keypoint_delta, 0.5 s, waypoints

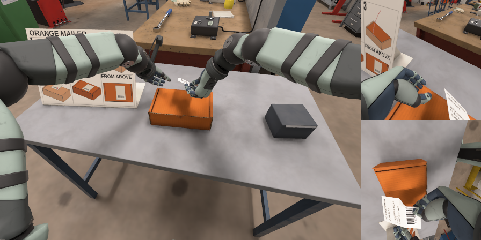R 40 336 467, -55 44 71, -12 80 -58, 0, tips 12 34 104, 18 41 105, 4 44 105, -10 38 102. L -56 359 544, 70 64 30, 65 -41 -65, 20, tips 12 -23 104, 17 -56 105, 3 -56 105, -10 -56 102. Base. Camera 495, 0 73 68, 100 0 0

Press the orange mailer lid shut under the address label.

R502500500t504510496i499493498m500499499r500501500 L500500500500500500500500500t500500500i500500500m500500500r500501500 B500500500
